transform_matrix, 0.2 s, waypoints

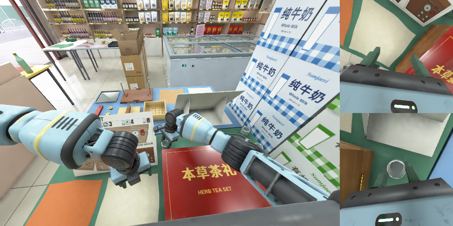R 541 -18 35, -13 25 -96, 87 50 2, 45. L 324 99 163, 0 0 -100, 35 -94 0, 85. Base. Head -6 42. Camera 164 -8 631, 74 -7 -67, -10 -100 0
right matrix: -0.483 0.866 -0.129 0.541 0.828 0.500 0.253 -0.018 0.284 0.016 -0.959 0.035; gripper: 0.045
left matrix: 0.938 0.345 0.002 0.324 0.345 -0.938 0.002 0.099 0.003 -0.001 -1.000 0.163; gripper: 0.085
base: 0.000 0.000 0.000
head: -0.099 0.740

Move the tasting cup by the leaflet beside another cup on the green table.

right matrix: -0.478 0.868 -0.131 0.540 0.833 0.496 0.247 -0.027 0.279 0.009 -0.960 0.065; gripper: 0.038
left matrix: 0.938 0.345 0.002 0.325 0.345 -0.938 0.002 0.098 0.003 -0.001 -1.000 0.163
head: -0.107 0.744
